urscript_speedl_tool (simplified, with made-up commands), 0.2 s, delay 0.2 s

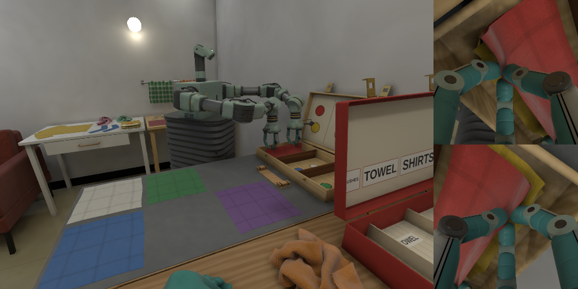R 308 416 1067, 4 99 -11, -35 12 93, 6, tips 0 -7 146, 10 7 147, -11 8 147. L 458 415 1124, 4 99 -11, 35 -12 -93, 5, tips 0 6 146, 10 -7 147, -10 -7 147. Base. Camera 484, -1 34 94, 100 3 0

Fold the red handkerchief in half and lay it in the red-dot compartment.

right: speedl(in_tool([0.000, 0.026, 0.023, -0.04, 0.00, 0.00]), a=5)
right: rq_move(252)
right: set_thumb([0.000, 0.000, 0.000])
right: set_index([0.000, 0.000, 0.000])
right: set_middle([0.000, 0.000, 0.000])
left: speedl(in_tool([-0.001, -0.026, 0.024, 0.04, -0.01, 0.00]), a=5)
left: rq_move(253)
left: set_thumb([0.000, 0.000, 0.000])
left: set_index([0.000, 0.000, 0.000])
left: set_middle([0.000, 0.000, 0.000])
set_base([0.000, 0.000, 0.00])
